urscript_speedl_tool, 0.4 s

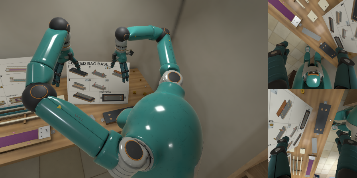R -11 581 785, 0 100 0, 59 0 -81, 126, tips 0 -75 146, 12 74 147, -12 74 147. L -250 519 635, 0 100 0, 47 0 88, 126, tips 0 75 145, 12 -74 147, -12 -74 147. Base. Camera 1700, 9 66 74, 99 -14 0

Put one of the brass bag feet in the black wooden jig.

speedl(in_tool([0.000, 0.000, 0.000, 0.00, 0.00, 0.00]), a=5) # right
rq_move(0) # right
set_thumb([0.000, 0.000, 0.000]) # right
set_index([0.000, 0.000, 0.000]) # right
set_middle([0.000, 0.000, 0.000]) # right
speedl(in_tool([0.000, 0.000, 0.000, 0.00, 0.00, 0.00]), a=5) # left
rq_move(0) # left
set_thumb([0.000, 0.000, 0.000]) # left
set_index([0.000, 0.000, 0.000]) # left
set_middle([0.000, 0.000, 0.000]) # left
set_base([-0.012, -0.070, 0.216])
